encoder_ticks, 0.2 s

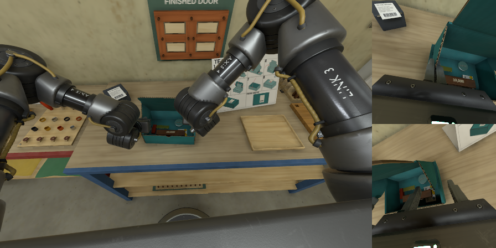R joints 113 -4 -127 126 -72 -35 50, 515 -82 155, 66 -1 -75, -14 -98 -11, 66. L joints 97 17 -123 126 -74 -67 16, 557 149 130, 82 -10 -57, -13 -99 0, 2. Torso joints 749. Base. Camera 125 -6 618, 62 -6 -78, -9 -100 0
3329,2004,606,3476,1229,1646,2622,66,3150,2242,646,3479,1211,1289,2227,2,749,0,0,2048

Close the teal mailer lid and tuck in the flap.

3330,2067,627,3535,1263,1611,2672,66,3150,2242,647,3477,1211,1294,2227,0,749,0,0,2048
